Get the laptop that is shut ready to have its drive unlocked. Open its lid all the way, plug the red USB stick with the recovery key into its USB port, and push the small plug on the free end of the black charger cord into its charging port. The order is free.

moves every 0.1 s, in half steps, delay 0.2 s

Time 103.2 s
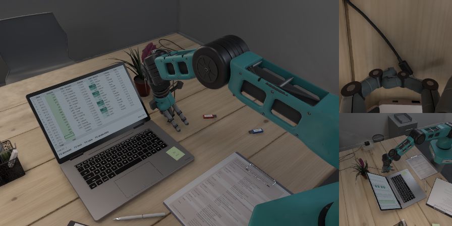C538 R502665451517597516568500426000t500494611i519584610m500491597r481582612

hold
hold
hold
hold
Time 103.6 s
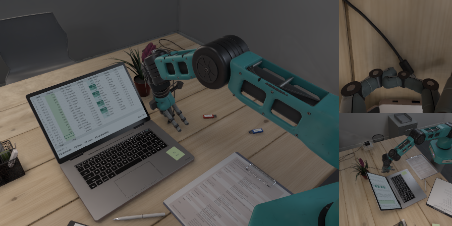C538 R502665451517597516568500426000t500494611i519583611m500492597r481585609

hold
hold
hold
hold
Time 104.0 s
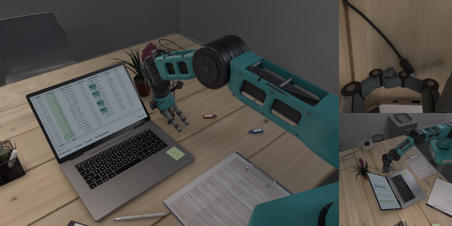C538 R502665451517597516568500426000t500494611i519584611m500492597r481585609

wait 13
Ri500503497m500509510
R502500499500494500500t500500497m500511510
R504498499498486501500t500494498m500517511
R506494498496474501500t500489498i500502498m500524512r500501499
R506494498497466503500t500488498m500524511
R507494497497462503500
